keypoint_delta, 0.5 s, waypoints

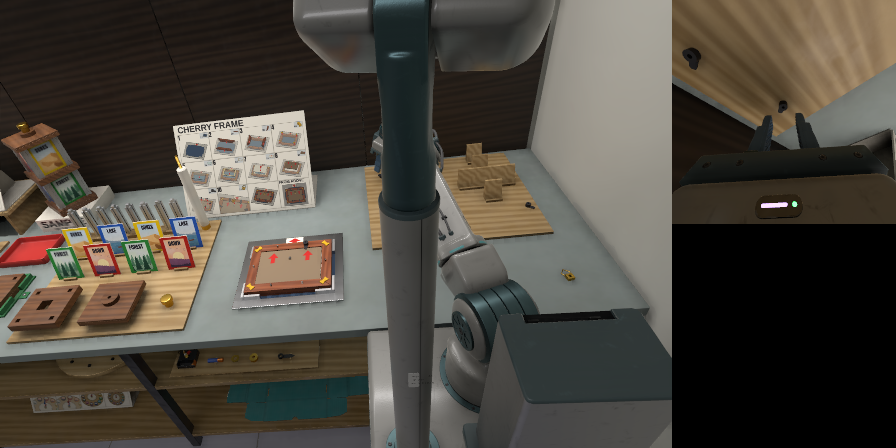R 61 711 1158, -23 95 19, -62 0 -78, 32. Base. Camera 768, -8 63 77, 99 13 0

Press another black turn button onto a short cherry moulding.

R499529500501500499501500500 B500500500
